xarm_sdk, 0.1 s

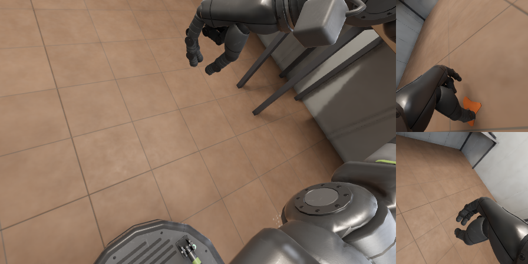R 449 -268 775, 0 0 -100, 94 35 -1, 13, tips 15 33 124, 24 61 125, 7 60 125, -10 40 66, -22 39 60. L 291 290 41, -1 12 -99, -100 -9 -1, 54, tips 15 0 125, 15 -93 125, 6 -44 74, -10 -40 66, -22 -39 59. Base. Head -40 41. Camera 303 -56 996, 17 -48 -86, -55 -77 32
right.set_servo_cartesian([448.5, -267.6, 774.8, -179.6, 0.2, 110.2])
right.set_gripper_position(113)
right.move_thumb(14.9, 32.8, 124.3)
right.move_index(23.8, 60.7, 125.0)
right.move_middle(6.6, 60.4, 125.3)
right.move_ring(-9.7, 40.2, 66.2)
right.move_little(-21.6, 38.7, 59.8)
left.set_servo_cartesian([291.1, 289.7, 41.2, -179.7, 7.0, -84.8])
left.set_gripper_position(475)
left.move_thumb(15.0, 0.1, 124.7)
left.move_index(15.0, -93.4, 125.4)
left.move_middle(6.0, -43.7, 74.1)
left.move_ring(-9.5, -39.9, 66.5)
left.move_little(-21.6, -39.0, 59.2)
base.move(0.0, 0.0, 0.0)
head.move(-39.9, 41.0)

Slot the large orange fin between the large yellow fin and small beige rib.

right.set_servo_cartesian([448.7, -267.7, 774.2, -179.6, 0.1, 110.2])
right.set_gripper_position(117)
right.move_thumb(14.9, 32.4, 124.3)
right.move_index(23.8, 60.9, 124.8)
right.move_middle(6.6, 60.6, 125.3)
right.move_ring(-9.6, 40.0, 66.4)
right.move_little(-21.0, 38.9, 59.6)
left.set_servo_cartesian([290.7, 289.3, 41.0, -179.8, 7.0, -84.8])
left.set_gripper_position(477)
left.move_thumb(15.2, 0.2, 124.6)
left.move_index(14.8, -92.8, 125.6)
left.move_middle(6.0, -43.7, 74.5)
left.move_ring(-9.5, -40.0, 66.6)
left.move_little(-21.8, -39.0, 59.4)
base.move(-35.3, 32.6, -3.9)
